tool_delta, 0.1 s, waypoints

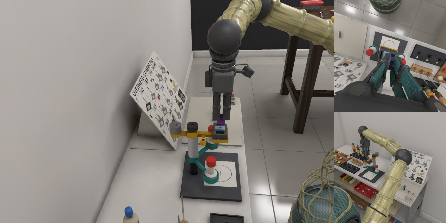R 124 469 685, -1 100 1, -15 1 -99, 11. Camera 1529, -4 55 83, 100 8 0

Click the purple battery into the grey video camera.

R498506516499500500489
